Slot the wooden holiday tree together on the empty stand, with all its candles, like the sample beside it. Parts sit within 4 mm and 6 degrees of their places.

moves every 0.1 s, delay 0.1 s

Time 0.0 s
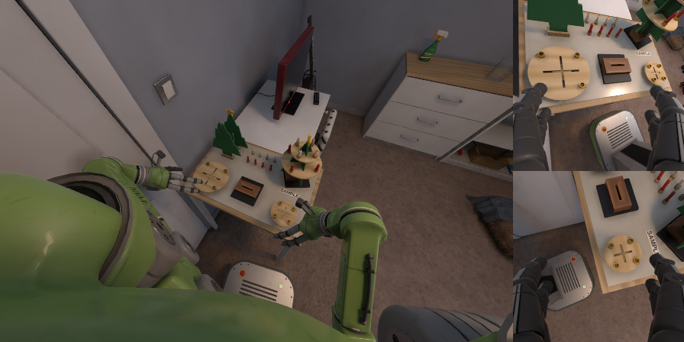C556 R533648295463588529561499579126t518426647i518574647m482574647r482426647e550630209 L433647337558574534575468441126t518574647i518426647m482426647r482574647e451615263 E516556

hold
B499495500
B498485500
L502499499 B496476500
B496477500
R505499497 L505497497
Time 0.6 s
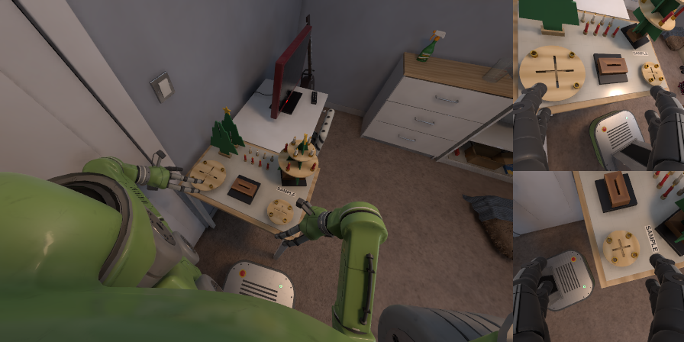C556 R533648295463588529561500579126t518426647i518574647m482574647r482426647e551630209 L434647337558574534575468441126t518574647i518426647m482426647r482574647e452615262 E516556

hold
hold
R491500504
hold
hold
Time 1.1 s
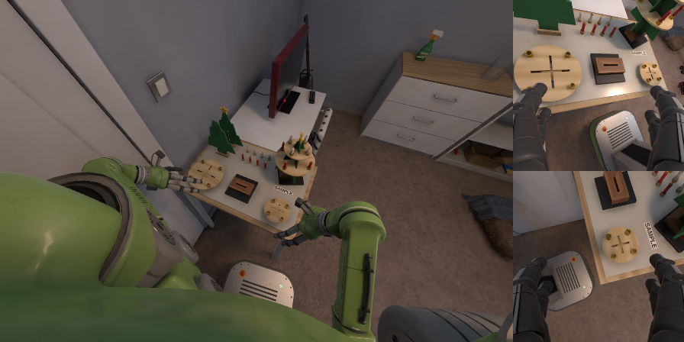C556 R534648294463588529561499579126t518426647i518574647m482574647r482426647e553630209 L434648337559573534574467442126t518574647i518426647m482426647r482574647e453615262 E516556

hold
hold
hold
hold
R499500502500501500500t500503500i500498500m500498500r500502500 L509500506501501499500t500497500i500503500m500503500r500497500
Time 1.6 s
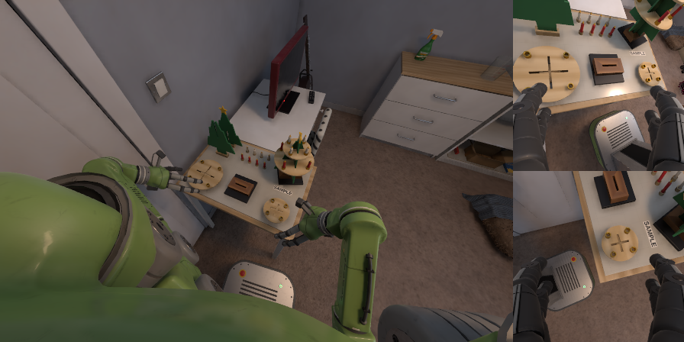C556 R533648295463588529561499579126t518426647i518574647m482574647r482426647e550630210 L433647337558574534575468441126t518574647i518426647m482426647r482574647e451615263 E516556

R502500502500503500500t500508500i500492500m500492500r500508500e500499501 L522498512502503498500t500492500i500509500m500509500r500491500e502511501
R505500503500504500500t500512500i500488500m500488500r500512500e500501501 L535497516503505497500t500488500i500512500m500512500r500488500e501508501
R507500504500505499500t500511500i500489500m500489500r500511500 L544495519504506497500t500489500i500511500m500511500r500489500
R508500505500507499500t500508500i500489500m500489500r500511500 L549495518504506497500t500492500i500511500m500511500r500489500
R501500499500500500500t500506500i500489500m500489500r500511500 L501499499500500500500t500494500i500511500m500511500r500489500
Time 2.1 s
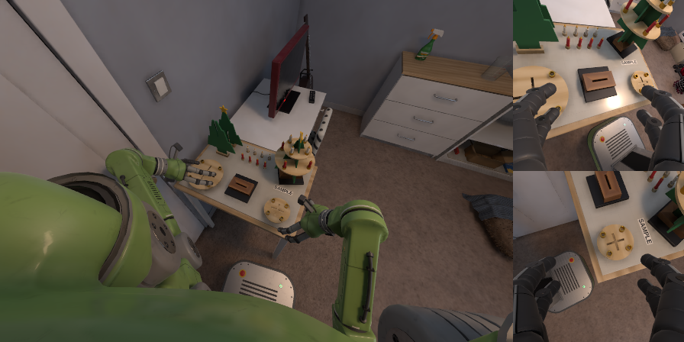C556 R535647297466588532568499574104t518440647i518560647m482560647r482440647e550629210 L453645346565569532567468433104t518560647i518440647m482440647r482560647e453618263 E516556

Rt500504500i500489500m500489500r500511500 Lt500495500i500511500m500511500r500489500
Rt500505500i500489500m500489500r500511500 Lt500495500i500511500m500511500r500489500
Rt500507500i500489500m500489500r500511500 Lt500493500i500511500m500511500r500489500
Rt500508500i500489500m500489500r500511500 L500500500t500492500i500511500m500511500r500489500
Rt500509500i500489500m500489500r500511500 Lt500491500i500512500m500512500r500488500
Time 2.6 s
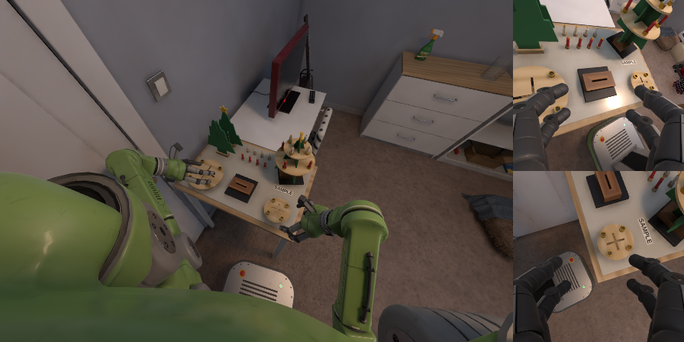C556 R535647296465588531565499576079t518449647i518544647m482544647r482456647e551629210 L448645344563570533569468435078t518551647i518457647m482457647r482543647e453617263 E516556

Rt500509500i500489500m500489500r500511500 Lt500491500i500512500m500512500r500488500
Rt500509500i500488500m500488500r500512500 Lt500491500i500512500m500512500r500488500
Rt500508500i500488500m500488500r500512500 Lt500492500i500505500m500505500r500495500
Rt500510500i500487500m500487500r500513500 Lt500490500i500505500m500505500r500495500
Rt500512499i500488499m500488499r500512499 Lt500488500
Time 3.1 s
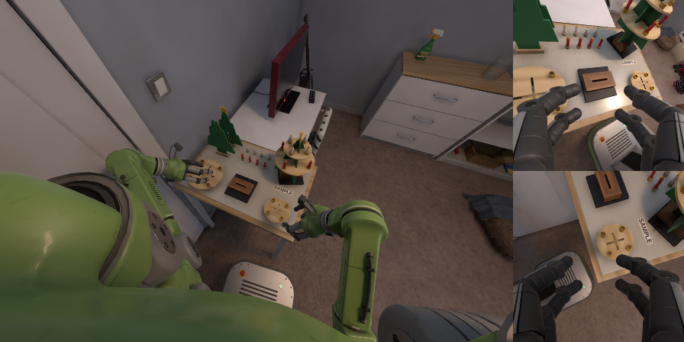C556 R535647296465588531565499576049t518462647i518527647m482527647r482473647e550629210 L448645344563570533569468435052t518537647i518469647m482469647r482531647e453617263 E516556

Rt500512499i500494499m500494499r500506499 Lt500492498i500515496m500515496r500485496
Rt500513500i500495500m500495500r500505500 Lt500498500i500502500m500502500r500498500
Ri500499500m500499500r500501500 Lt500497499i500503499m500503499r500497499
Rt500507498i500485496m500485496r500515496 Lt500498501i500494502m500494502r500506502
Rt500502500i500499500m500499500r500501500 Li500496501m500496501r500504501
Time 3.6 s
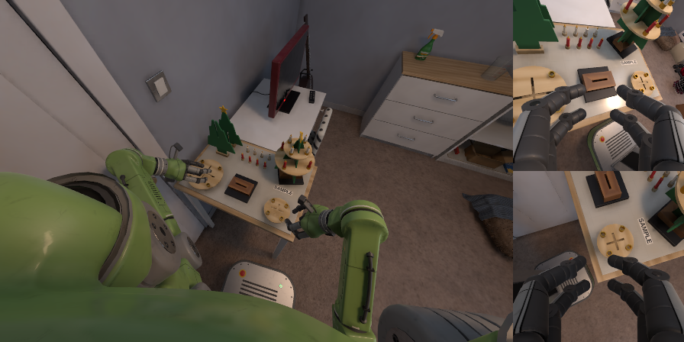C556 R535647296465588531565499576023t518479646i518518646m482518646r482482646e550629210 L448645344563570533569468435037t518528646i518475646m482475646r482525646e453617263 E516556

R500499500500501500500t500505498i500494498m500494498r500506498 L497502497499498500500
R502499502500502500500t500514495i500485493m500485493r500515493 L492508494498495500500
R504499504501504500500t500501501i500504501m500504501r500496501 L486514490496491499500
R505499506501506500500 L480521485494487499500
R506499508501507500500 L478525482492485499500
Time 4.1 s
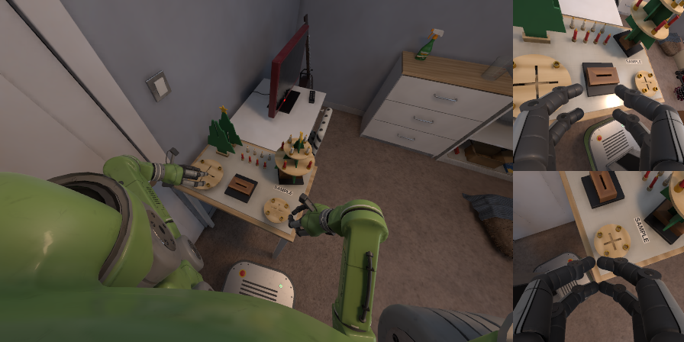C556 R536647298467588534570499572012t518485646i518512645m482513645r482487645e550630211 L442651340560572536576463447039t518528647i518472647m482472647r482528647e454619260 E516556

R508499510501508500500 L478527479492485498500
R510499511501509500500 L480528477491485498500
R511498512501510501500 L483529477491484498500
R511497512502510500500 L487530476491485498500
R511497512503510500500e500501502 L490531475490485497500e512510492
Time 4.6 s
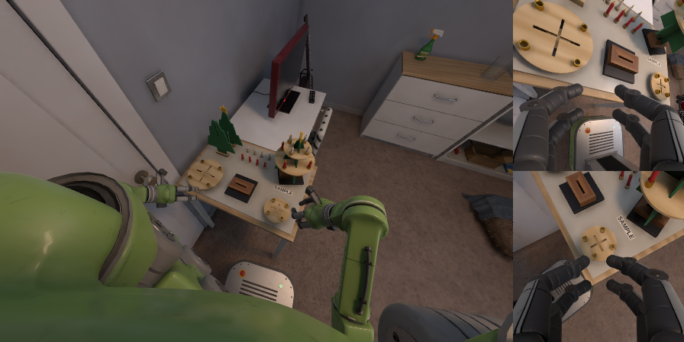C556 R542646305473587541581498558021t518482647i518518646m482518646r482482646e550631214 L431667328552575541586453478039t518528647i518472647m482472647r482528647e459622255 E516556

R512497513503510500500e500505508 L494533475490485497500e506506496
R513496514503509500500 L498537476489487497500
R513494515503509500500 L503541478488488497500
R513495515503510501500 L507544481487490496500
R514494515503510500500 L511546483487492496500
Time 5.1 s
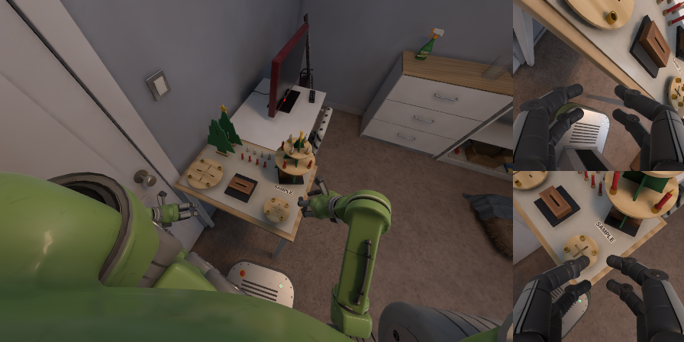C556 R549643314480585549590496543021t518482647i518518646m482518646r482482646e550631219 L431688316549580536583445510039t518528647i518472647m482472647r482528647e464625252 E516556

R515493515504509500500 L513546485487494498500
R515493515504509500500 L515546486487496499500
R516492515504509500500 L516547486487498500500
R517491515504509500500 L514546486487500502500
R517491514505509500500 L514546486487501503500
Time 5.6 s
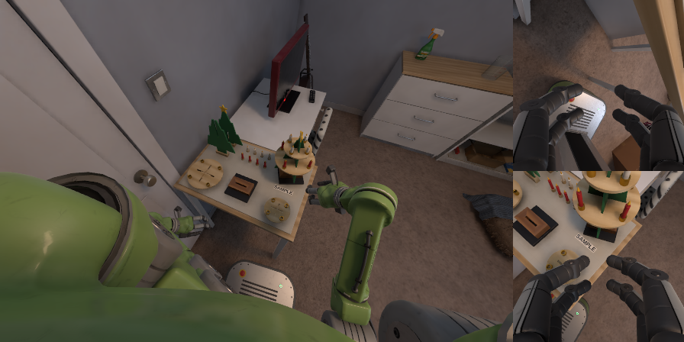C556 R558639323489581558596494526021t518482647i518518646m482518646r482482646e551632225 L439715307549586518581448528039t518528647i518472647m482472647r482528647e463631252 E516556

R517491513505509500500 L515545485488502504500
R518491513504509501500 L516545484488505506500
R518491512504509501500 L519543484490508508500
R518491510504509500500 L523540485492512509500
R519492509504510500500 L525536484494514509500
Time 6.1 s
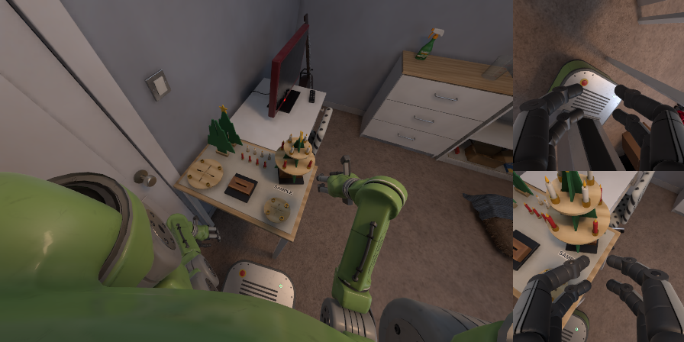C556 R568634330499576565599494509021t518482647i518518646m482518646r482482646e552632230 L449740298539592493589464527039t518528647i518472647m482472647r482528647e461636252 E516556

R519493509504510501500 L525532485497515509500
R518493508504509501500 L525528487500515508500
R518493506503509501500 L523525489503515507500
R517494505503510501500e503504508 L521523490505515507500e499501494
R517494505504510501500 L521522491507515506500
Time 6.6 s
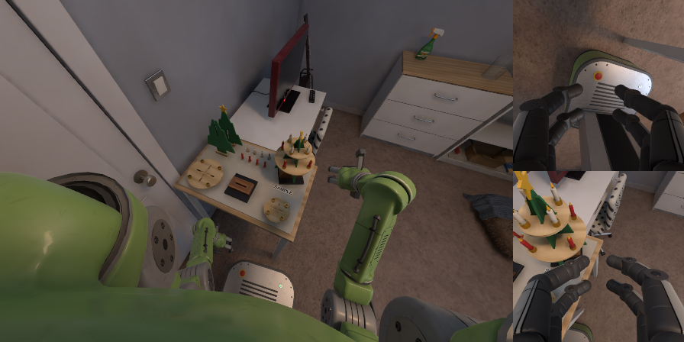C556 R578630334509572569599497490021t518482647i518518646m482518646r482482646e554633234 L461755291520597485598479499039t518528647i518472647m482472647r482528647e459639249 E516556

R517494505504509500500 L519521488509515505500
R516494504503508501500 L516520484509513504500
R514495503503508501500 L513520477509512503500
R511495503503507500500 L508521468509512502500
R508495502503506500500 L503519466508511501500
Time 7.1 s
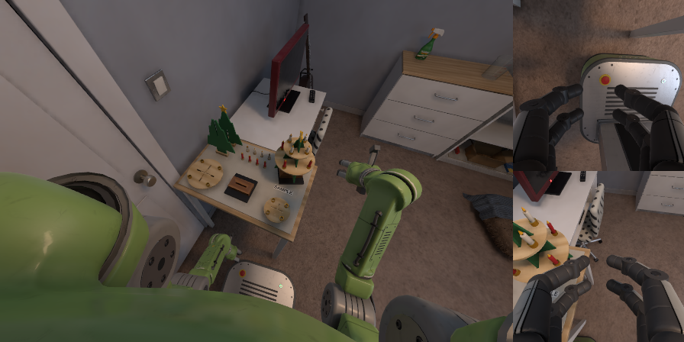C556 R587627337519568571597499475021t518482647i518518646m482518646r482482646e555633237 L468767281509599496595490471039t518528647i518472647m482472647r482528647e454640242 E516556

R506496500502504500500 L499513473506509500500
R504498500501502500500 L498507483504506500500
L499503492
L500501498501500499500
L500500500
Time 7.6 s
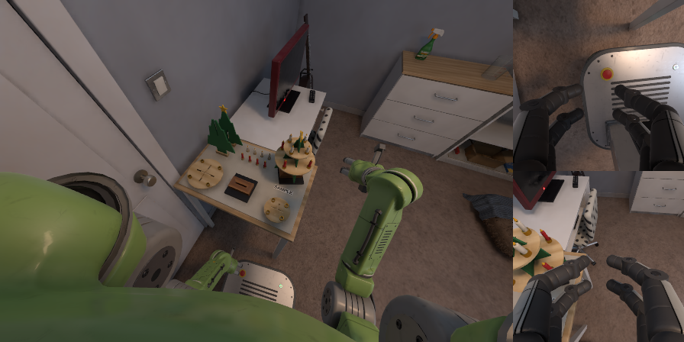C556 R589626338522567571596500471021t518482647i518518646m482518646r482482646e555633237 L468772273509600502592492462039t518528647i518472647m482472647r482528647e451641238 E516556

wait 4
R500499499
hold
hold
hold
B500505503
B499514510
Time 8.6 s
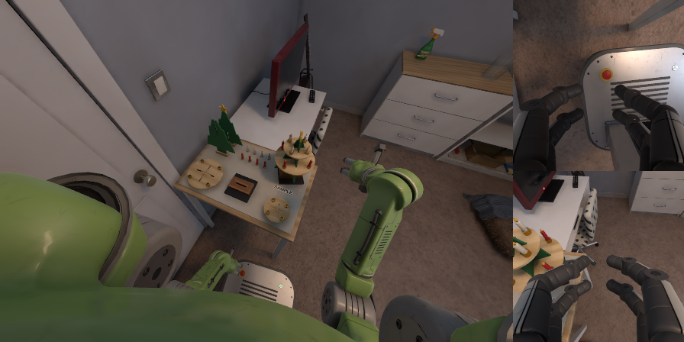C556 R589626337522567571596500471021t518482647i518518646m482518646r482482646e554633238 L468771273509600502592492462039t518528647i518472647m482472647r482528647e450641238 E516556

L499500500500500500500 B498525518
B496535525
B495544531
B495551537
B494556541
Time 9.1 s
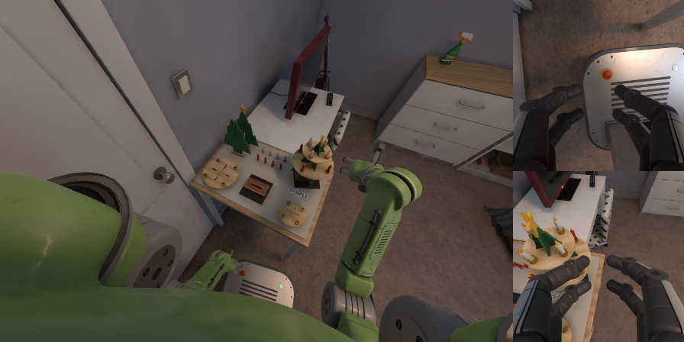C556 R588626338521567571596500471021t518482647i518518646m482518646r482482646e551633239 L467771273509600502592492462039t518528647i518472647m482472647r482528647e447641238 E516556

B493559543
B493561544
B493561544
B493559543
B494555540
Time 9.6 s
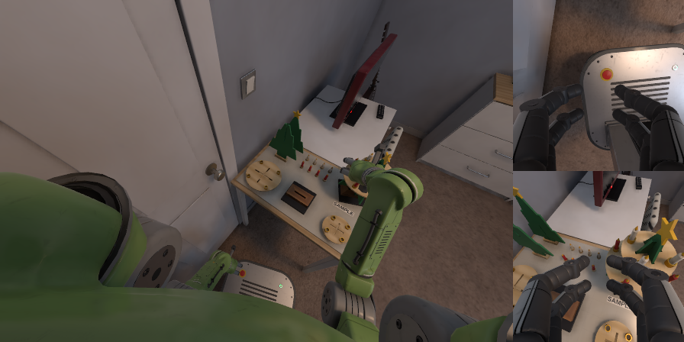C556 R589626337522567571596500471021t518482647i518518646m482518646r482482646e552633238 L468772273509600502592492462039t518528647i518472647m482472647r482528647e447641238 E516556

B495549535
R502500498 B496542530
B497533524
B498523517
B499512509
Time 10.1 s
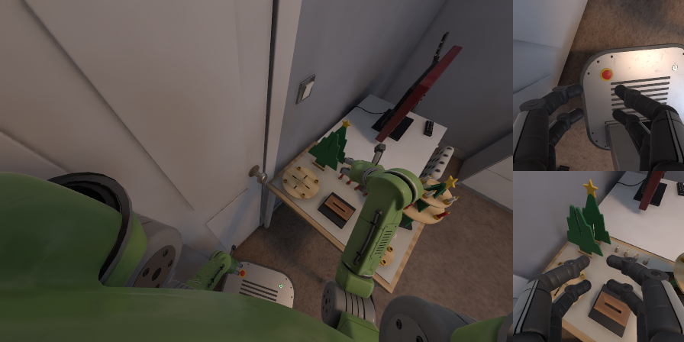C556 R589626337522567571596499471021t518482647i518518646m482518646r482482646e556633237 L469772273510600502592492462039t518528647i518472647m482472647r482528647e451641238 E516556

hold
hold
hold
hold
hold
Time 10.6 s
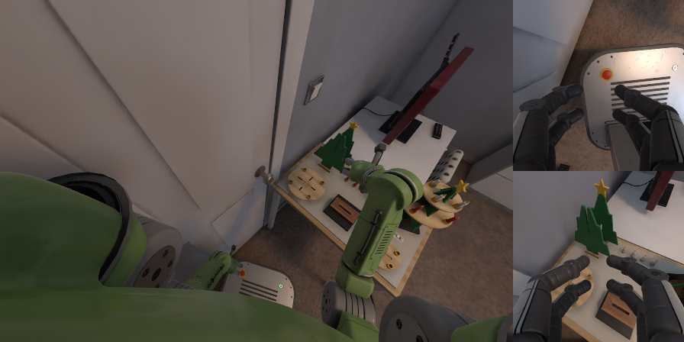C556 R588626338521567571596500471021t518482647i518518646m482518646r482482646e554633237 L467771273509600502592493462039t518528647i518472647m482472647r482528647e450641238 E516556

hold
hold
hold
hold
E499500
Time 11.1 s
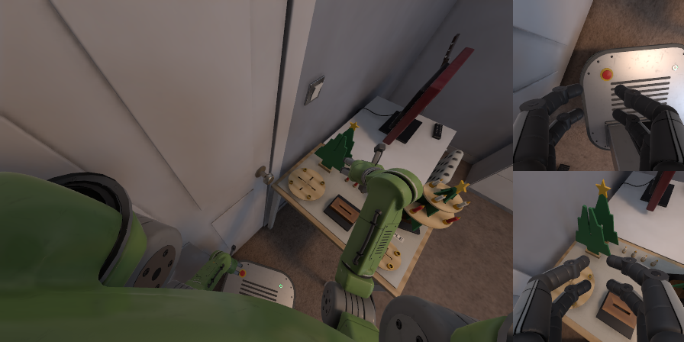C556 R589626337522567571596500471021t518482647i518518646m482518646r482482646e555633237 L468771273509600502592492462039t518528647i518472647m482472647r482528647e451641238 E516556

E485499
E457497
E423495
E394492
E377491
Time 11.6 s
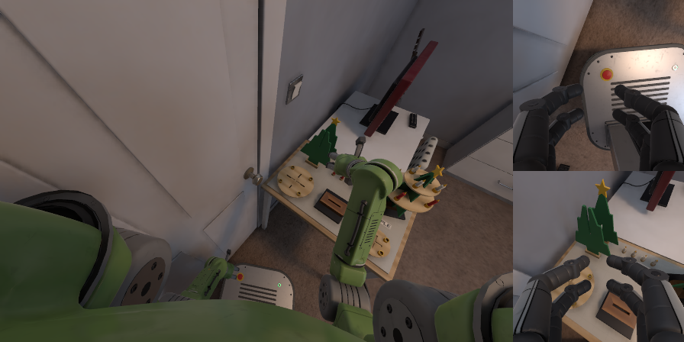C556 R565626353506567574600500492021t518482647i518518646m482518646r482482646e553634248 L460772265509600504598492482039t518528647i518472647m482472647r482528647e451641227 E504556

E377491
E392493
E423495
hold
hold
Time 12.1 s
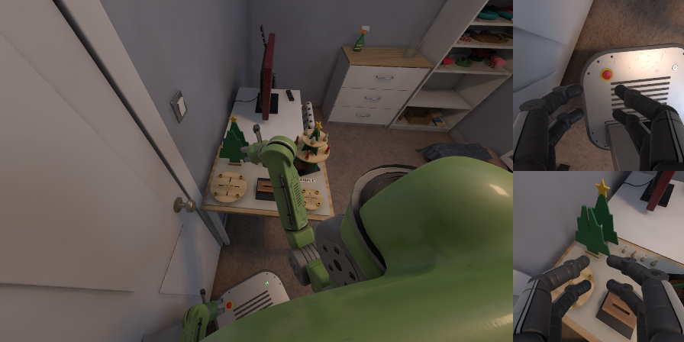C553 R488627367465567566588500547021t518482647i518518646m482518646r482482646e535634273 L448773237505600508592492538039t518528647i518472647m482472647r482528647e460642200 E471553

hold
hold
hold
hold
hold
R500508507500499500500e501497499 Le496495508
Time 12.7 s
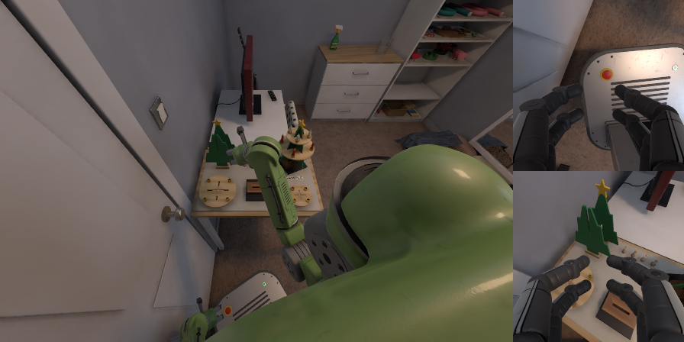C553 R483627367463567564586500550021t518482647i518518646m482518646r482482646e533634274 L448773235505600508591492542039t518528647i518472647m482472647r482528647e462642198 E469553

R500517516500497500500
R500526524501494500500
R499534530501491501500
R499536533502489502500
R501537533503488502500
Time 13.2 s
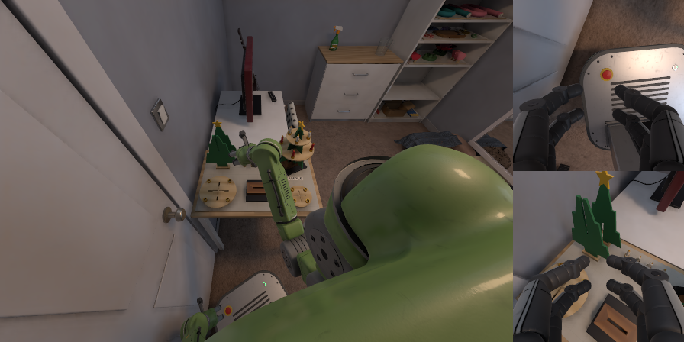C553 R482644380454566559579500561021t518482647i518518646m482518646r482482646e533638278 L448774234505600508591492541039t518528647i518472647m482472647r482528647e461642200 E469553

R502538533503488503500
R502538533503488504500
R503539532504488504500
R505539531504488504500
R506538530504488504500
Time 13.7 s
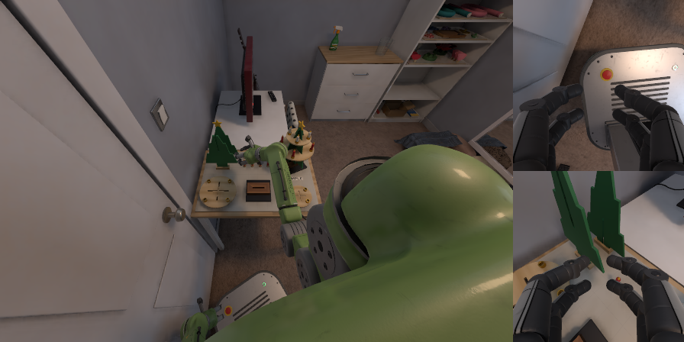C553 R483666398437559550563501578021t518482647i518518646m482518646r482482646e534639291 L448774234505600508591492542039t518528647i518472647m482472647r482528647e461642200 E469553

R506536528504489504500
R506528521503491504500
R505519514502494503500
R502509506501497501500
R500502500501499500500
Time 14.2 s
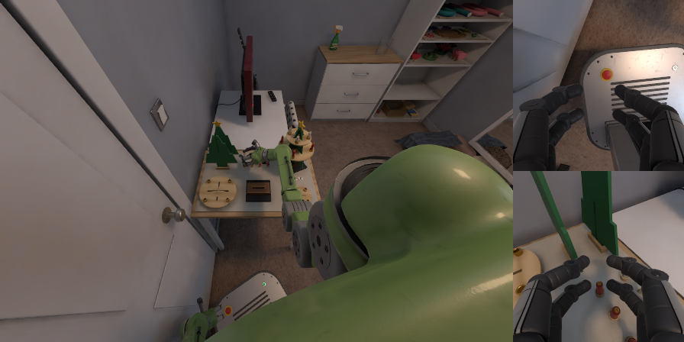C553 R485680408427553542550501586021t518482647i518518646m482518646r482482646e535636305 L448774234505600508591492542039t518528647i518472647m482472647r482528647e461642200 E469553

hold
hold
hold
hold
R496503502
R492507503500500499500
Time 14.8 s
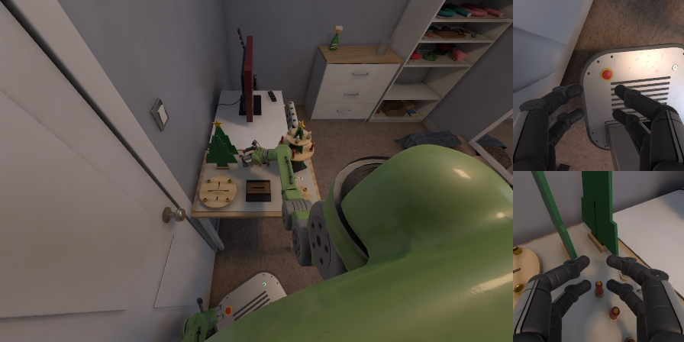C553 R485680408427553542550500586021t518482647i518518646m482518646r482482646e535636306 L448774234505600508591492542039t518528647i518472647m482472647r482528647e461642200 E469553

R494510502
R497512500t500503500i500498500m500498500r500502500
R499513499t500506500i500496500m500496500r500504500
R500512499
R500506499t500506500i500496500m500495500r500505500
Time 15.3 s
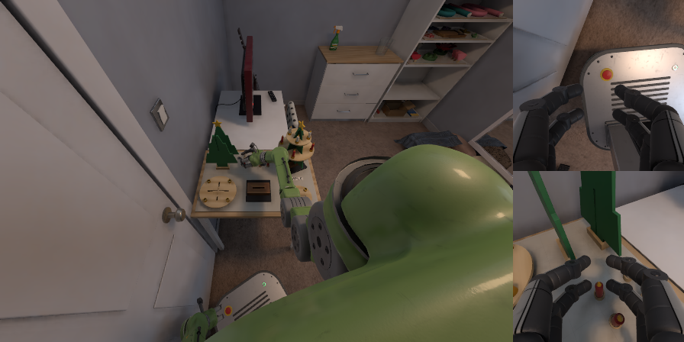C553 R483686410427554542550500587015t518485647i518516646m482516646r482484646e534635308 L448774234505600508591492542039t518528647i518472647m482472647r482528647e461642200 E469553

Rt500506500i500495500m500495500r500505500
Rt500506500
R500497499t500506500i500495500m500500501r500501500
R500491499i500495500m500501500r500499500
R500484499i500495500m500500499
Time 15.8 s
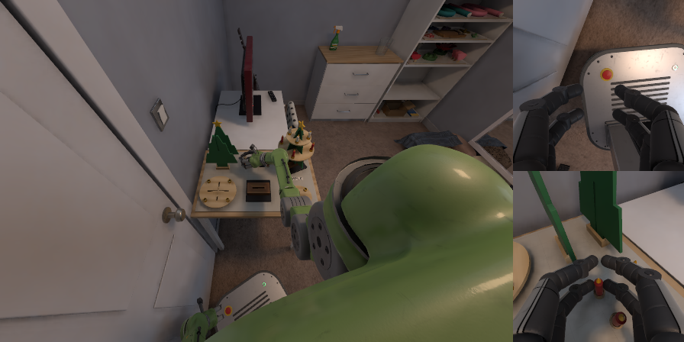C553 R483687409427554542550500586000t518494647i518510646m482513647r482487647e534635308 L448774234505600508591492542039t518528647i518472647m482472647r482528647e461642200 E469553

R500481497i500495500
R499480494t500503499i500497499m500495499r500504499
R495484484t500507497i500492496m500490497r500510497
R490489475500501501500t500505497i500496497m500494498r500507497
R482492468500502501500t500504498r500506498
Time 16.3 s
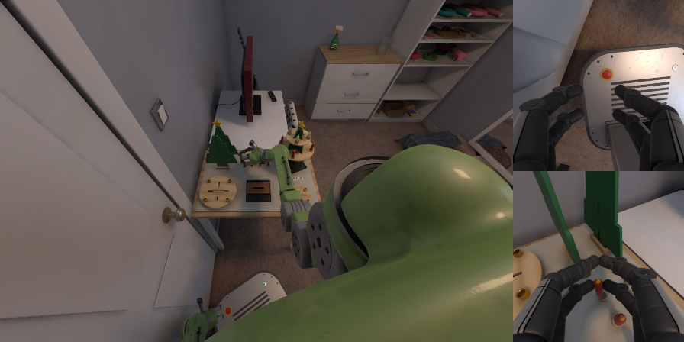C553 R481678405427554543551500586000t518496647i518508647m482512647r482488647e534638300 L448774234505600508591492542039t518528647i518472647m482472647r482528647e461642200 E469553

R472494466500502500500m500495498
R462496470500502500500
R455497475500502501500
R452499477500502501500
R450500477i500496498
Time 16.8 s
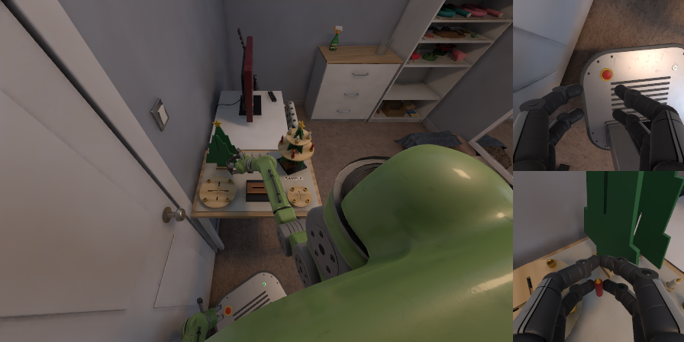C553 R462676390429554546555500584000t518496647i518508646m482512646r482488647e530641287 L448774235505600508591492542039t518528647i518472647m482472647r482528647e461642200 E469553

R451500477500502501500t500503498
R455501479
R464503483501501500500
R475503488501501500500
R487502494t500502499
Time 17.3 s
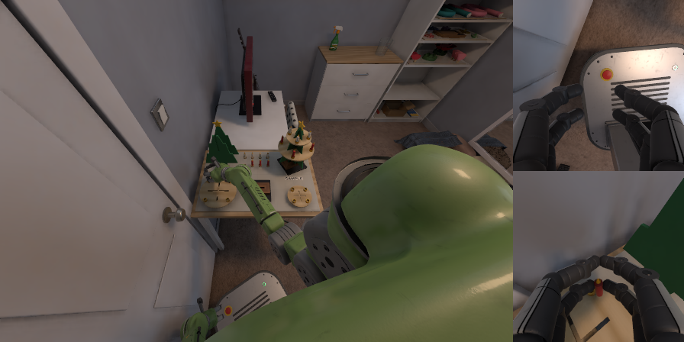C553 R439677379431553548557500582000t518496646i518508646m482512646r482488647e525641285 L448774234505600508591492542039t518528647i518472647m482472647r482528647e461642200 E469553

hold
hold
hold
hold
R501502499i500497499
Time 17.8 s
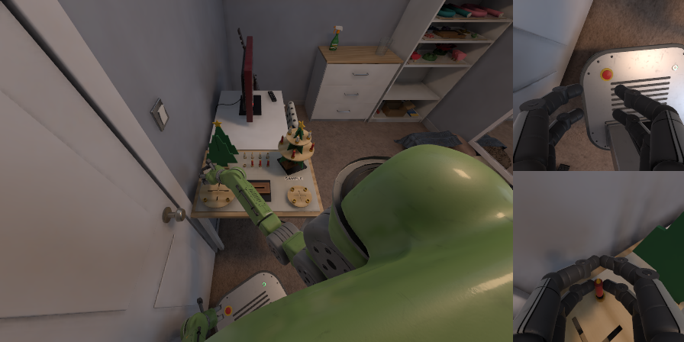C553 R436678378431553548557500582000t518495646i518508646m482512646r482488647e524641285 L448774234505600508591492542039t518528647i518472647m482472647r482528647e461642200 E469553

R502505500
R502506500
R501506499
R500506499
R500506499
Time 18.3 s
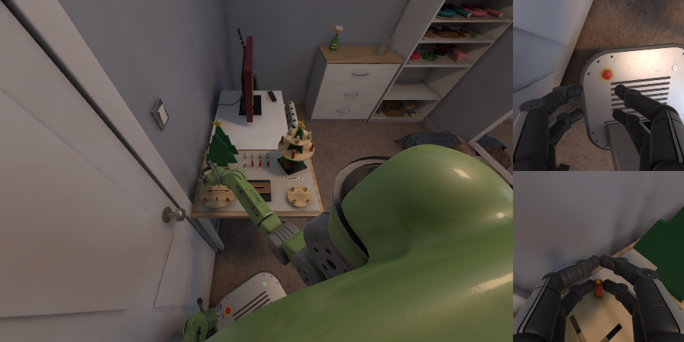C553 R437681378431553548557500582000t518495646i518508646m482512646r482488647e524641285 L448774234505600508591492542039t518528647i518472647m482472647r482528647e461642200 E469553

hold
hold
hold
R501500499t500501499i500498499m500496498r500504498
R501501499t500494500i500503500m500500499r500500499
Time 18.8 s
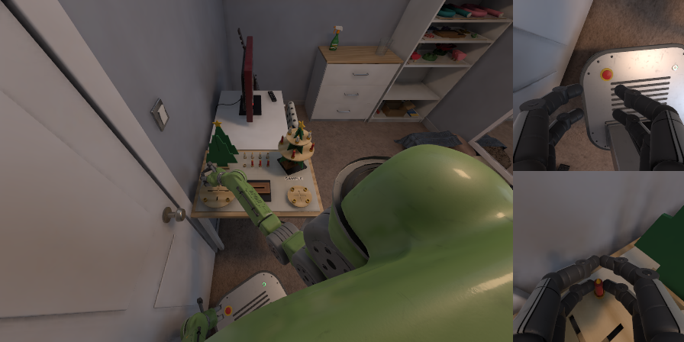C553 R437682378430553548557500582000t518495646i518508646m482512646r482488647e524641285 L448774234505600508591492542039t518528647i518472647m482472647r482528647e461642200 E469553

Rt500487501i500509501m500505500r500496500
R500498500t500486501i500511501m500506501r500494500
R500490500m500506500r500494500
R501481499t500496500i500504500r500496500
R503479500r500499500
